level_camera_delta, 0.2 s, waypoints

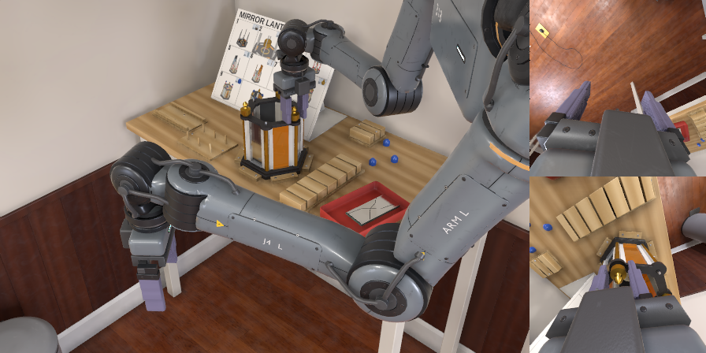R 56 742 1297, 0 100 0, -86 1 -51, 37. L -182 671 659, 0 100 0, 5 0 100, 94. Base. Camera 917, -2 58 81, 100 3 0

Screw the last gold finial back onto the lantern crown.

R500500500500500500463 L500500500 B500500500
